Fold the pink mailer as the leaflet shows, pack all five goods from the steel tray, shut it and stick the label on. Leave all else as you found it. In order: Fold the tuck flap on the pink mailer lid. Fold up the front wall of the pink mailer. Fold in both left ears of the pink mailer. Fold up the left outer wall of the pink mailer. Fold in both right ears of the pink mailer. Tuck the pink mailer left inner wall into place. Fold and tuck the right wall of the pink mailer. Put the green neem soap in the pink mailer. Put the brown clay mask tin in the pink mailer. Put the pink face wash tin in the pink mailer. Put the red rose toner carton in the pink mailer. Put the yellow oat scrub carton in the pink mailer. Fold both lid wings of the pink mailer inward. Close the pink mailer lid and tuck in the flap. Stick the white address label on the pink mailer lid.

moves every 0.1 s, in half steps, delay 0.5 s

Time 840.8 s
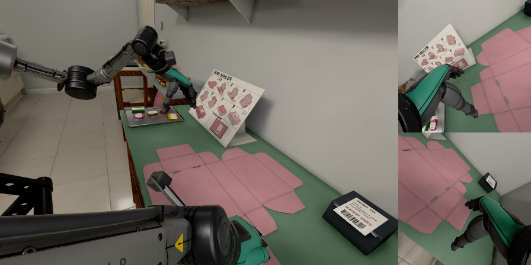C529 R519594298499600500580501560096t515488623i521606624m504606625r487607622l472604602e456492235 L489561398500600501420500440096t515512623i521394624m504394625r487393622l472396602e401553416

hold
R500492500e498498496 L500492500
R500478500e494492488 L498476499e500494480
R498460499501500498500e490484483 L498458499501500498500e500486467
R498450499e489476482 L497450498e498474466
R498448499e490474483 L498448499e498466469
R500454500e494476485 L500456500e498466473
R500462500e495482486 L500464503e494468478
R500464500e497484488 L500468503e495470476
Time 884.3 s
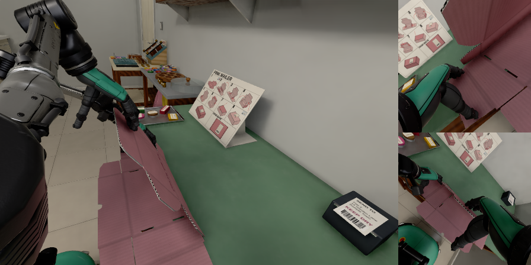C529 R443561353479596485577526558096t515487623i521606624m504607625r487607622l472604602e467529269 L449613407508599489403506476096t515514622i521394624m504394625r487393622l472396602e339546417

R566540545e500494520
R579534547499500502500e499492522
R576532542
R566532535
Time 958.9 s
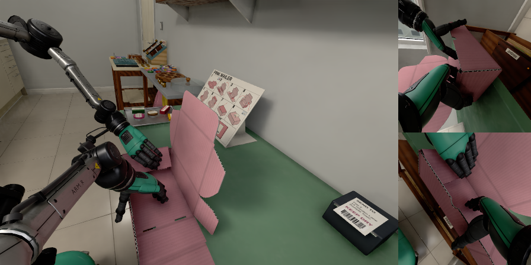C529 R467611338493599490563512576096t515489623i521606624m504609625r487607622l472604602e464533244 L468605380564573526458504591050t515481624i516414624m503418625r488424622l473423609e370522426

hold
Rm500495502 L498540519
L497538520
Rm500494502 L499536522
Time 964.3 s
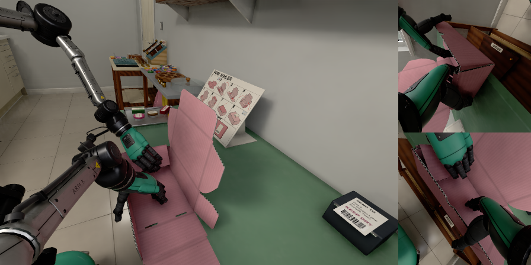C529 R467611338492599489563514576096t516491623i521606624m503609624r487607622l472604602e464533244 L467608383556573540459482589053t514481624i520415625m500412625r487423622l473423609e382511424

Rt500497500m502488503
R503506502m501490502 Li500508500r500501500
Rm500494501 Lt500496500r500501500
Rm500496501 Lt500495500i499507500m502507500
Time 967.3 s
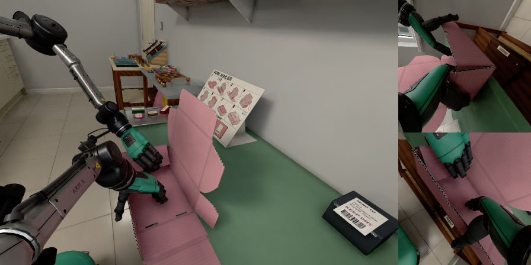C529 R467611338491599490564514576096t516492624i521606624m503606626r487607622l472604602e464533243 L468609383558575532456495590044t509478622i523421625m503416625r487425622l473423609e375519426

Rt499500500 L507514498
Lr500499500
Rm502503501 L506512499
L504510501
L503506502r500501500
L502504504
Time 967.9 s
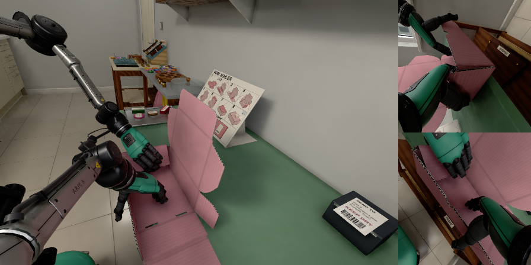C529 R467611338491599489564514576096t515491623i521606624m504606626r487607622l472604602e464533243 L467610383558575532456496590044t509477622i523421625m503416625r487426622l473423609e375519426

Rt501500500m502504500 L502500507
L501498508
L500496510
R495524494 L499492512
Rm500502502 L501492508r500499500
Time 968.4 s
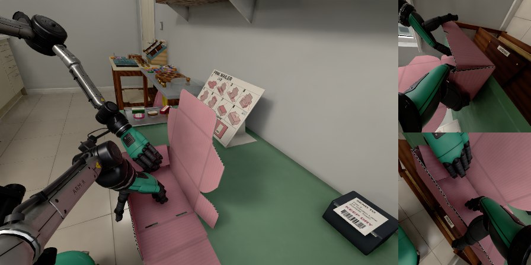C529 R467611338491599490564514576096t515492623i521606624m504606626r487607622l472604602e464533243 L467609383558575532456495590044t509477622i523420625m503416626r487426622l473423609e374519426

Rt499498500
Rt499496500m498499503
Rm498498503
Rm497497503 Lt505475493i498519497r500502499
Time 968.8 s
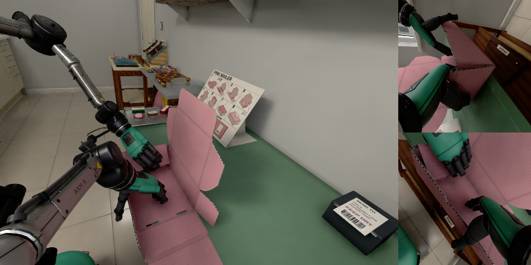C529 R467611338491599490563514576096t516492623i521606624m506609624r487607622l472604602e464533243 L467609385558575533456495589045t510477622i523419625m503416626r487426622l473423609e373519426

Rm497496503
hold
Rm497495502
Rm497495502
Rm496494502
L504496501498500499500
Rt500501500m496493503 L504500501503500502500
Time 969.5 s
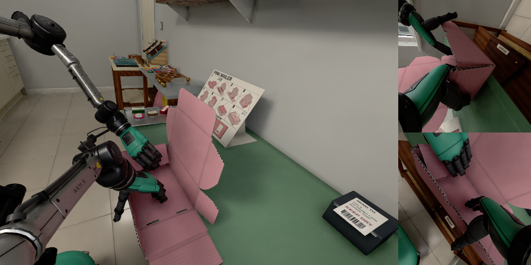C529 R467611339491599490563513577096t515487623i521606624m506610625r487607622l472604602e464533243 L467609385558574533455495589044t510477623i524419625m504416626r487427621l473423609e373519427

Rm496492503 L506506499508500503500
L504510498511500506500
Rm497491503 L504514498512500507500
Rt500499500 L505520496514498508500
Rm498490503 L505524496514496508500
Rm498489503 L505530496516496509500t506476494
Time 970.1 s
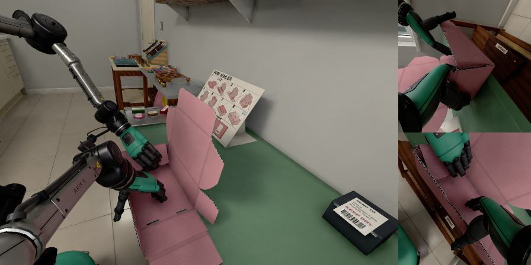C529 R467611339491599490562514577096t515488623i521606624m504610625r487607622l472604602e464533243 L467609385557574536455492589043t510476622i524420625m503416626r487427621l473423609e374518426

L505534496519494512500
Rm498487503 L505540496522492511500
L506542495520490510500
Rm499486503
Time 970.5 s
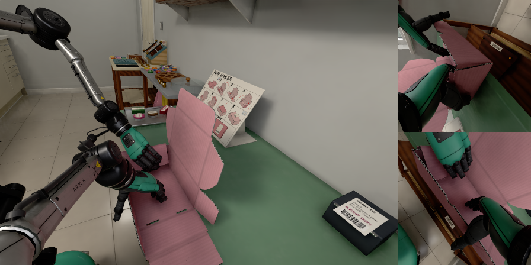C529 R466611339491599490562514577096t515488623i521606624m504610625r487607622l472604602e464533243 L467610386556573541457483589042t511476622i522421625m502416625r487427621l473423609e379514425

R510504500499500502500m499485503 L510504500499500502500
hold
Rm500489501
Rm501495500
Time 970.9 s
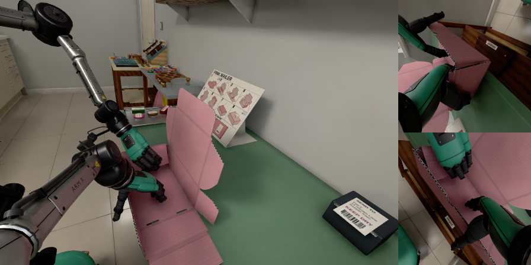C529 R466611339491599489562514577096t515487623i521606624m503610625r487607622l472604602e464533244 L467610386555571544461476589042t512475622i521421624m501416625r487426621l473423609e384510423

Rt500501500m501497500
Rm502500500
Rm502502500
Rm502503500 L500508497
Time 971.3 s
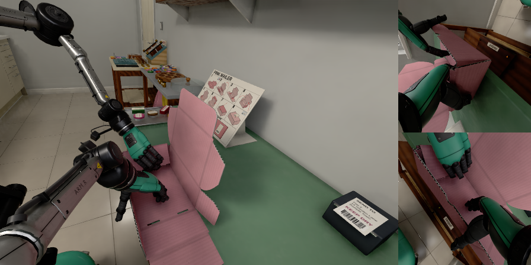C529 R468611339492599491563512577096t515487623i521606624m502600627r487607622l472604602e464533243 L468609386556573540463479591041t514475623i522422625m502418625r487427621l473423609e383510424

Rm502505500
Rm502506500
Rm503508499
R497506500m503509499
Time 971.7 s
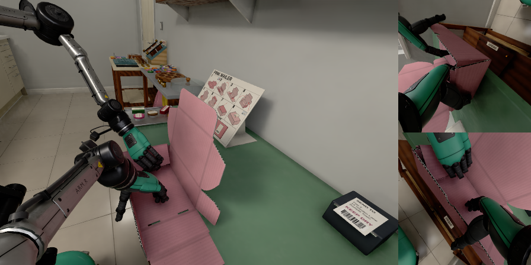C529 R468611339491599490563514577096t515488623i521606624m503598626r487607622l472604602e464533243 L468609386556572541463477590041t514475623i522421625m502417625r487427621l473423609e384510424

R492514497496500505500m502509499 L501508496500494500500
R490522493491502508500m501508499 L499508494497492498500
R490522493m501508500 L499510492492494497500
L500510490491494496500
R495522494m501506501 L500508487491494496500t505477493
L500508487491494496500
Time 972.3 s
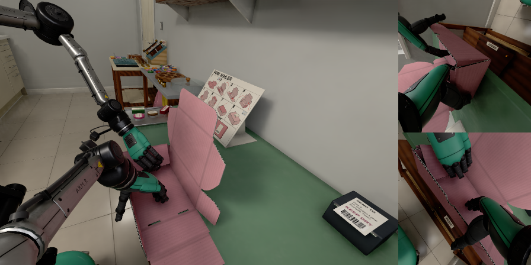C529 R468611339491599489563514577096t515488623i521606624m505602626r487607622l472604602e464533243 L468609386556572541463477590040t514475623i522421625m502417625r487427621l473423609e383510424

Rm502506501 L501508486489496494500t507476493m501512498
L499508484490496493500
Rm502506502 L499510482489496492500t509475493i497515498
Rm502507502 L499510482489496492500
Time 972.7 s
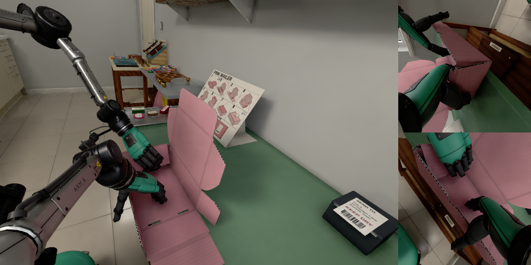C529 R467611338491599488564515576096t515488623i521606624m504606624r487607622l472604602e464533243 L468609385556573538459484590041t511475623i523422625m503417625r487427621l473423609e379514425

L498510483492498494500t507474493
hold
L500508483496500495500
hold
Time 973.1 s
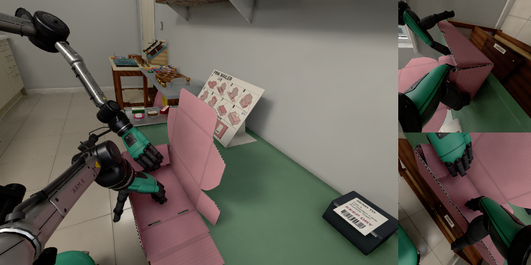C529 R467611338491599489564514576096t515488623i521606624m504606624r487607622l472604602e464533243 L468610385557575535456491589042t510477623i524423625m503418625r487427621l473423609e376518426

Rm502508500
hold
hold
Rm502509500
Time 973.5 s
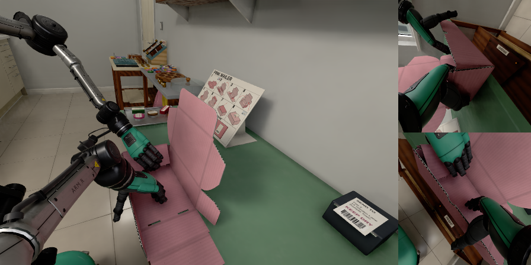C529 R467611338492599489564514576096t515488623i521606624m504605626r487607622l472604602e464533243 L468610385557575533455495589041t508477622i523423625m503419626r487427621l473423609e374519426

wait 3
Rm502509499 L499504484
L500500487
L498496489
L498492493
Rm501510499 L496490495
L498486496
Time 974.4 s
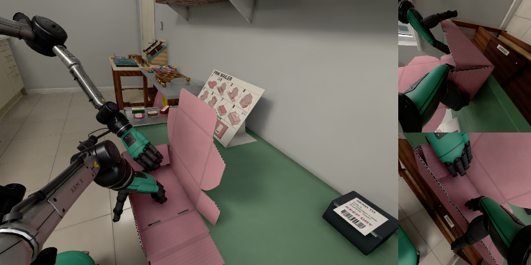C529 R467611338492599489564514576096t515488623i521606624m504606626r487607622l472604602e463533243 L467610385557575533455495589041t508477622i523423625m503419626r487427621l473423609e374519426

L500484500
L502482501
Rm499509500 L502486501
Lt506475493i497518496
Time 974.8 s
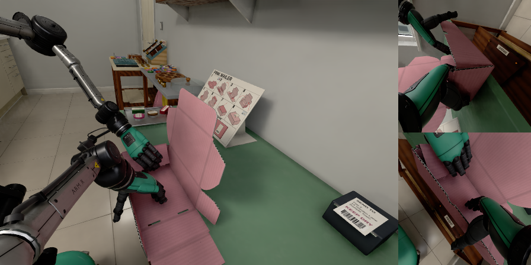C529 R467611338491599489564514576096t515488623i521606624m505606625r487607622l472604602e463534243 L467610385557575533455495589042t509477623i523421626m503418626r487427621l473423609e373519426

Rm498509500
hold
hold
Rm497508501
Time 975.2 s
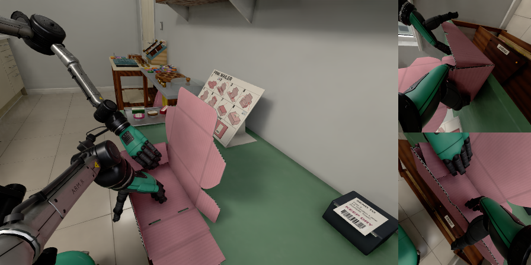C529 R466611338491599490563513576096t515488623i521606624m506607624r487607622l472604602e463533243 L466608385558574534455495589043t510477623i523420626m504418626r487427621l473423609e372518427

hold
hold
Lt505476493
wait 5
Rm497508500 L502496497500502500500
L504502495506502505500
L504506495508502506500
L502508494511500506500
L503510492511500506500t503477493i498516497
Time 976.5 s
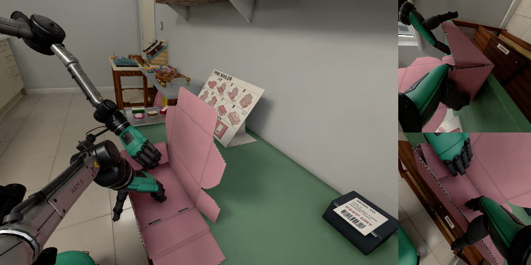C529 R466611339491599490563513577096t515488623i521606624m504607625r487607622l472604602e464533243 L466608385558574534454495589042t509476623i523420625m503418626r487427621l473423609e372519427

L504514491511500508500
Rm499507499 L504518491513498510500
L504524491516496509500t507477494i498514498
R502524494m501505500 L504528491517496510500
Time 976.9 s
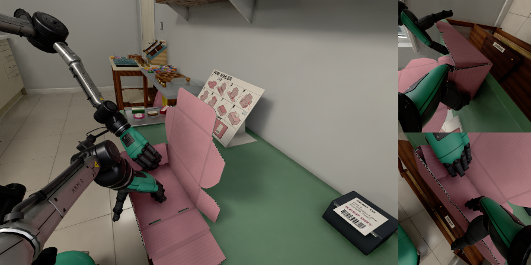C529 R466611339491599490563514576096t515488623i521606624m503607625r487607622l472604602e464533243 L466610386556573539455487588040t510475622i523422625m503419625r487427621l473423609e376517426

L504534491517496510500
Rm502503501 L503534492514494508500
Rm503502501
hold
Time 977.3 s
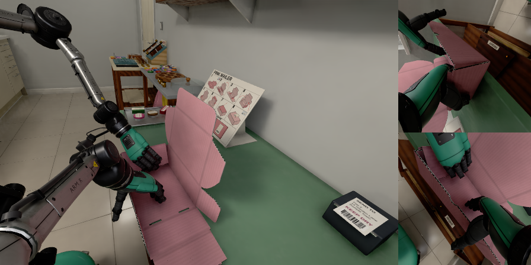C529 R466611338491599489563514576096t515488623i521606624m501609625r487607622l472604602e463533243 L466610386553572545457477588038t510474622i522424625m502419625r487427621l473423609e383512424

Rm504501501
Rm504501501
Rm505500502
hold
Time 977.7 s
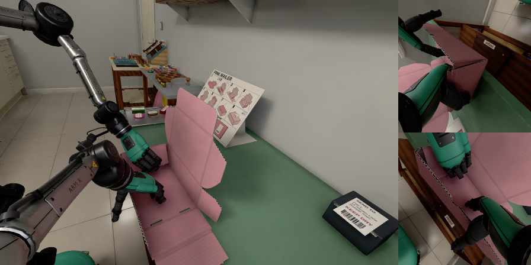C529 R466611338492599489564514576096t515488623i521606624m501610624r487607622l472604602e463534243 L466610386553571546460473588037t511474622i521424625m501419625r487427621l473423609e385510423

Rm505499502
Rm504499502
Rm504498502
Rm504498502
Rm504497502
hold
Rm504497502
Rm504496502
hold
hold
Rm504495502
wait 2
Rm504495502
Rm504494502
hold
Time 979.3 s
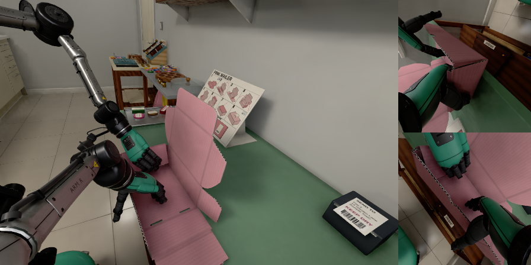C529 R467611338492599489564514575096t515488623i521606624m504608625r487607622l472604602e464534243 L466610386553571546460473588037t511474622i521424625m501420625r487427621l473423609e385510423

hold
Rm504494503
Rm504493503
hold
hold
hold
hold
Rm504492502
hold
hold
hold
Rm503492503
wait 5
Rm503491502
hold
hold
Rm503491503
hold
hold
hold
hold
Rm503490502
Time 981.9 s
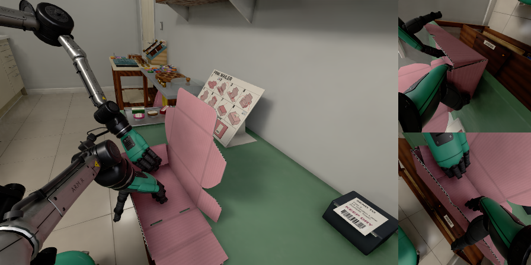C529 R467611338492599489564514575096t515488623i521606624m504607625r487607622l472604602e464534243 L466610386553571546460473588037t511474622i521424625m501420625r487427621l473423609e385510423

hold
hold
Rm503490503
hold
hold
hold
hold
hold
hold
hold
hold
hold
hold
Rm503489502
hold
hold
hold
hold
hold
hold
hold
hold
hold
Rm503489503
hold
hold
hold
hold
hold
hold
hold
hold
hold
hold
hold
hold
hold
hold
hold
hold
hold
hold
hold
hold
hold
hold
Rm503488503
hold
hold
hold
hold
hold
hold
hold
hold
hold
hold
hold
hold
hold
Rm503489502
hold
hold
hold
hold
hold
hold
hold
hold
hold
hold
hold
hold
hold
hold
hold
hold
hold
hold
hold
Rm503489503
hold
hold
hold
hold
hold
Rm503488503
hold
hold
hold
hold
hold
hold
Rm503489502
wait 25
L502528494509492504500
L501524496e509522492
L501520496509492502500e501522496
L500516497507494500500e500518497
L500514497e506512495
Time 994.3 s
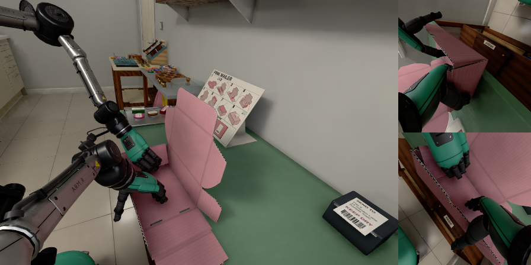C529 R467611338492599489564514575096t515488623i521606624m504606625r487607622l472604602e464534244 L466610386553571546460473588037t511474622i521424625m501420625r487427621l473423609e385510423

Rm502490503 Le509510494
hold
Rm502491503
hold
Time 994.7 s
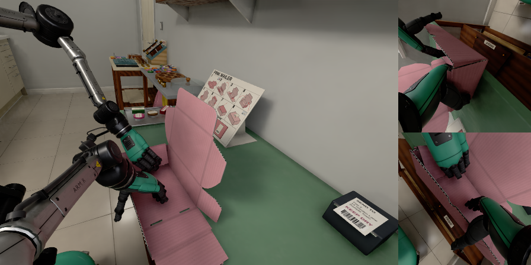C529 R467611338492599489564514575096t515488623i521606624m505606625r487607622l472604602e464533243 L466610386554571546460474588037t512473622i521423625m502419625r487427621l473423609e383511424

hold
L500516497505494504500
hold
Rm502491503
hold
Rm501492503
hold
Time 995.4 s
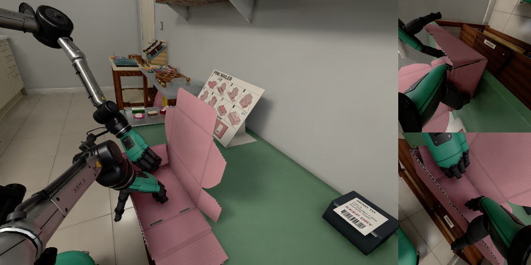C529 R467611338492599489564514576096t515488623i521606624m505606625r487607622l472604602e464534243 L466610386554570546460473588037t512473622i521423625m502419625r487427621l473423609e383512424

hold
hold
hold
hold
Rm502493502
hold
hold
hold
hold
hold
Rm502494502
hold
hold
Rm503494502
hold
hold
hold
hold
Rm502494503
hold
hold
hold
hold
hold
hold
hold
hold
hold
hold
Rm502495502
hold
hold
hold
hold
hold
hold
hold
Rm502495503
hold
hold
hold
Rm502495502
hold
hold
hold
hold
hold
hold
hold
hold
hold
Rm502496502
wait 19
Rm502496501
hold
hold
hold
Rm502495503
hold
hold
hold
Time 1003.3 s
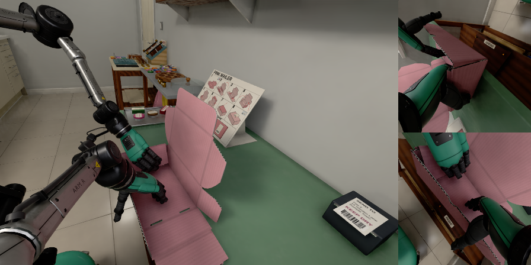C529 R467611338492599489564514576096t515488623i521606624m504607624r487607622l472604602e464534243 L466610386554570546460473587037t512473622i521423625m502419625r487427621l473423609e383512424

hold
Rm502495503
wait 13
Rm503495503
hold
hold
hold
hold
hold
hold
Rm502496502
hold
hold
hold
hold
hold
hold
hold
hold
Rm502496501
hold
hold
hold
hold
hold
Rm502496503
hold
hold
hold
Rm502495503
R492518494
R489498492 L500514497
R487482488495500506500 L500512497506494502500
R495472486505504496500 L500510497
R502468487515508486500m499502498
R504472485520510480500m498504497 L496510499504496501500
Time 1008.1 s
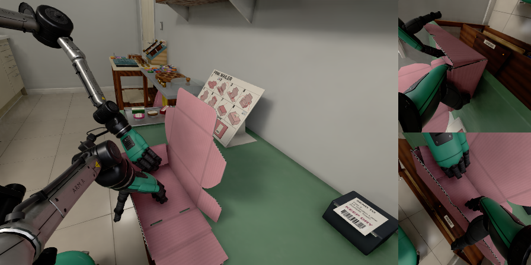C529 R467611338492599489564514576096t515488623i521606624m504607625r487607622l472604602e464534243 L466610386554570547460473587037t512473622i521423625m502419625r487427621l473423609e383512424

R504476485522512477500
R504478485524512475500m499502499e481504466 L497510500502500501500
R504480485524512475500 L498510499
R504480485524512475500 L498510499503502502500
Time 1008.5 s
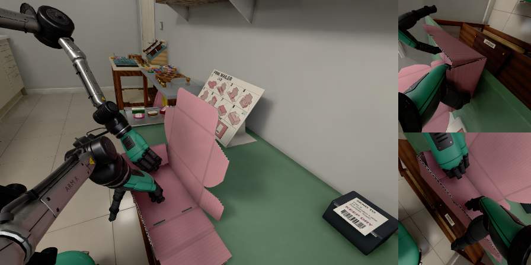C529 R465607336493599492566511574096t515488623i521606624m506602628r487607622l472604602e463532238 L467610386553570548459472587036t513472622i521423625m502420625r487427621l473423609e383512424

R504482485522514474500 L497510498502504501500
R504484485522514474500 L497510498502504501500
R502490484520514473500 L498510496502504501500t502480494
R499494482519514472500 L498510496502506501500
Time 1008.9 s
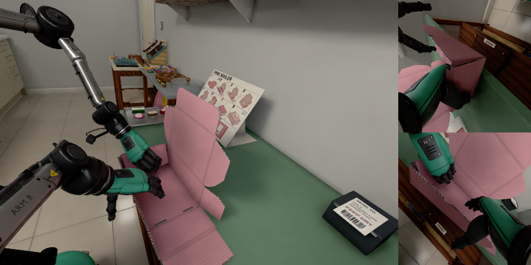C529 R467601333511599509572486568096t515488623i521606624m504606625r487607622l472604602e458533230 L467610386554570548459472587036t513472622i521423625m502420625r487427621l473423609e383512424

R499498482517514470500 L498510496499506502500
R500500480517516470500e485524504 L498510496499504502500
R499500482519516472500 L498510496502504501500
R498498483517514470500
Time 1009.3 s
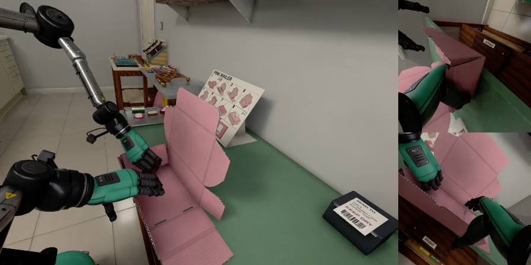C529 R468597331528594522574465558096t515488623i521606624m504606625r487607622l472604602e455536225 L467610386555569547461471587036t514473622i521423625m502421625r487427621l473423609e383512424

R499500484515512474500 L497508498499502502500t501479494m502508498
R500500490509508484500
hold
hold
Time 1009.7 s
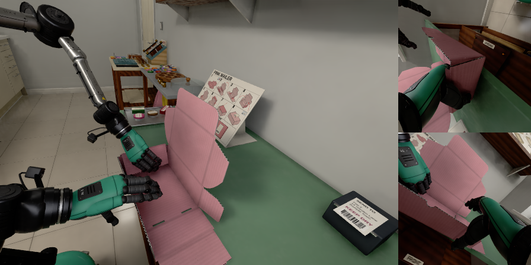C529 R469596327549582529569442543096t515488623i521606624m504606625r487607622l472604602e450541224 L467610385556569546463471588036t514473623i521423625m502421625r487427621l473423609e383511424

hold
Lt500479494
R500500500
R497498500
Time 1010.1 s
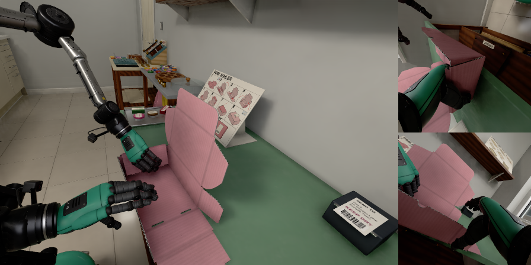C529 R469595324565568533561427530096t515488623i521606624m504606625r487607622l472604602e447546226 L467610385556569545464471589036t514473623i521423625m503421625r487427621l473423609e383511423

hold
hold
hold
hold
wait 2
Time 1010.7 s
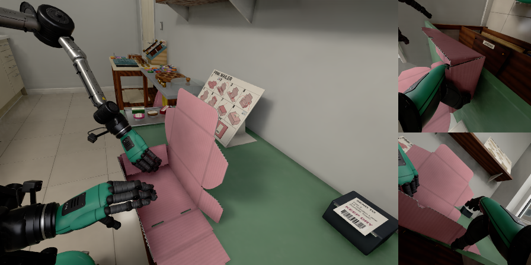C529 R469594324566568532561427530096t515488623i521606624m504606625r487607622l472604602e447546226 L467610385556569545464471589036t513473623i521423625m503421625r487427621l473423609e383511424

Lt499479493i500514498
hold
hold
hold
hold
hold
hold
hold
hold
hold
hold
hold
hold
hold
hold
hold
hold
hold
hold
hold
hold
Lt498480493
hold
hold
hold
hold
hold
hold
hold
hold
hold
hold
hold
hold
hold
hold
hold
hold
hold
hold
hold
hold
hold
hold
hold
hold
hold
hold
hold
hold
hold
hold
hold
Lt497480494i500514498
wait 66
B500501501
B500508501
B500520500
B500532500
Li501513498 B500541500
B500546500
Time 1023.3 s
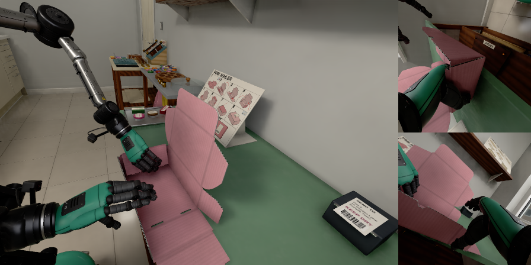C529 R469594324566568533561427530096t515488623i521606624m504606625r487607622l472604602e447546226 L467610385556569545464471589036t512473622i522423625m503421625r487427621l473423609e383512424

B500545500
B500538500
B500527500
B500514500
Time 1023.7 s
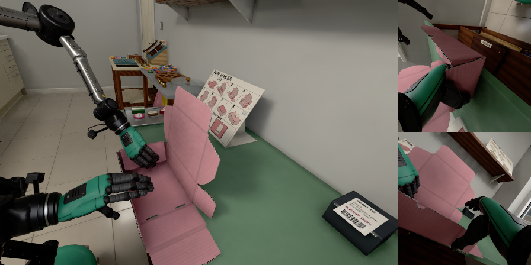C529 R464594335565568533561427530096t515488623i521606624m504606625r487607622l472604602e442546237 L461610395557569545464472589035t512472622i522423625m503420625r487427621l473423609e378512435

hold
hold
hold
hold
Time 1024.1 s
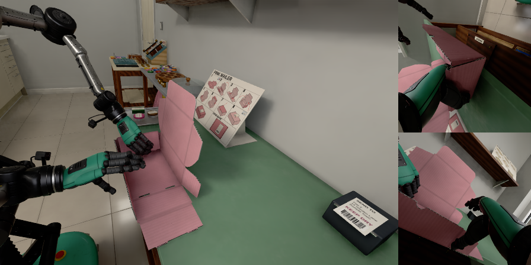C529 R456594351566568532561427530096t515488623i521606624m504606625r487607622l472604602e434546252 L454610411557569544465472589035t512471622i522423625m503420625r487427621l473423609e370512450

L500500503500500500500
hold
Lt499482494m500510498
hold
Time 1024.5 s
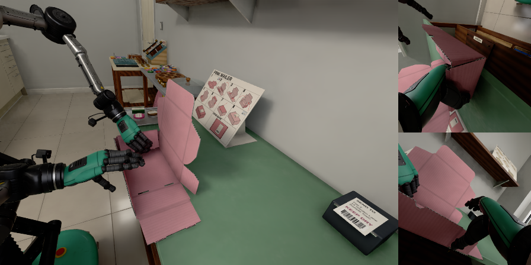C529 R456594351566568533561427530096t515488623i521606624m504606625r487607622l472604602e434546253 L453610412557569544465472589035t512471622i522423625m503420625r487427621l473423609e369512451

hold
hold
hold
hold
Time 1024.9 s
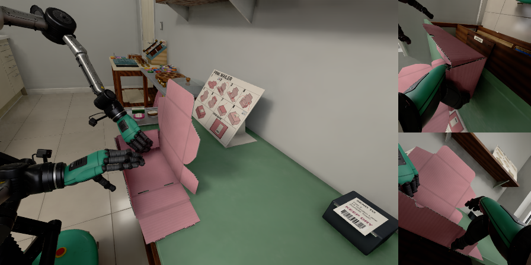C529 R456594351566568532561427530096t515488623i521606624m504606625r487607622l472604602e434546253 L454610412557569544465473589035t512471622i523423625m504420625r487427621l473423609e369512451

hold
Lt500482494
hold
hold
hold
hold
hold
hold
hold
hold
Lt501482494m500510497
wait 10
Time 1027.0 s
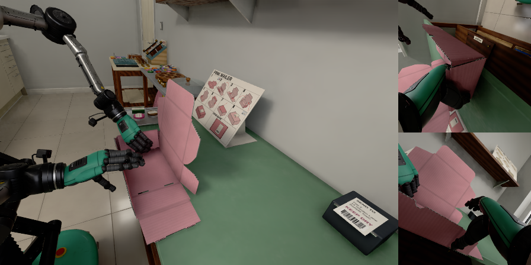C529 R456594351566568533561427530096t515488623i521606624m504606625r487607622l472604602e434546253 L453610412557569544465472589035t512471622i523423625m502420625r487427621l473423609e369512451

hold
hold
hold
hold
hold
hold
hold
hold
hold
Lt502481494i499513498
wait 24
Rt500501501i501504499m500507500r499505498l499503498
Rt500491497i502512495m500514496r498514494l497504497
Rt501484494i503508497m501514496r497514494l495504498
Rt502483492i502506497m501514495r498513493
Rt502488494i502505497m500514494r498513492l497504497
Rt500489494i501506497m500514493r499513492l498504497
Rt500495497i501506497m500513492r499512491l499504497
Ri500506497m500511493r499511490l498505496
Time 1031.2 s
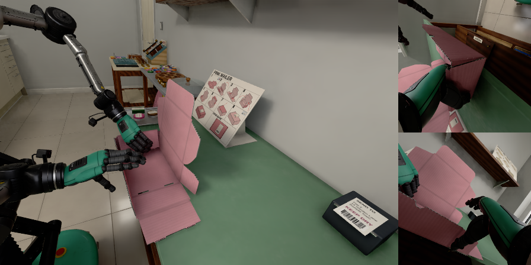C529 R456594351566568533561427530096t515484622i522613621m504616623r486616618l471605602e434546253 L453610412557569544465472589035t512471622i523423625m502420625r487427621l473423609e369512451

Ri500505497m500508495r499510490l499504496
Ri500505496m500506496l499504497
Ri501505496m500505497l498504495
Ri501505496m500504497r500502499l498505494
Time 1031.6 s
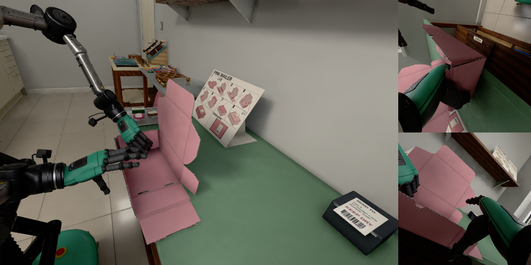C529 R456594351566568533561427530096t517471616i524617619m504633616r484633609l466610598e434546253 L453610412557569544465472589035t512471622i523423625m502420625r487427621l473423609e369512451

Rm500504498l498505495
Rm500503497l498506494
Ri500505496m500503498r500500499l499504496
R500498497i500505496m500504497r499502498
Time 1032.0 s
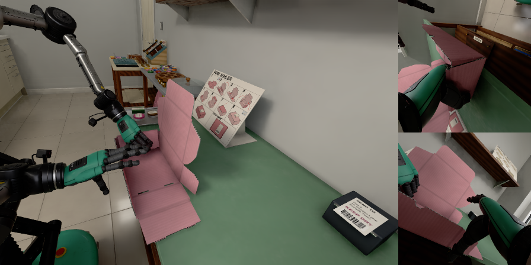C529 R456594351566568533561427530096t517470615i524622616m504644609r483644598l465616593e434546253 L453610412557569544465472589035t512471622i523423625m502420625r487427621l473423609e369512451

Rm500502498r499503497
Ri501505496m500503497r499504495l500500499
Ri501505496m500502498r500502498
Ri501505496r500498502
